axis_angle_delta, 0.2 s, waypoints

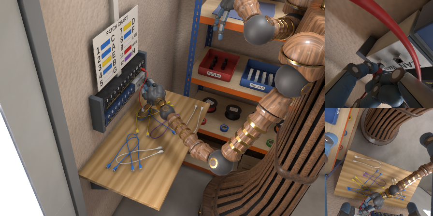R 355 -165 592, -19 15 -97, 43 90 5, 195, tips 0 -110 179, 109 0 179, 0 109 179, -109 0 179. L 777 -77 214, 71 -70 1, 70 71 3, 0, tips 0 -20 149, 12 -4 181, 0 24 107, -14 -2 182. Base. Camera 266 1226 1254, 22 -72 -66, -94 -34 5

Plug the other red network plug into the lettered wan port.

right position: 0.0 0.0 0.0; thumb: 0.0 0.0 0.0; index: 0.0 0.0 0.0; middle: 0.0 0.0 0.0; ring: 0.0 0.0 0.0
left position: 0.2 0.1 -0.1; rotation: 0.02 -0.37 -0.93 4.0; thumb: 0.0 -0.6 -0.6; index: -1.1 0.1 -0.6; middle: 0.0 0.2 0.7; ring: 1.2 0.0 -0.6
base: 0.0 0.0 0.0
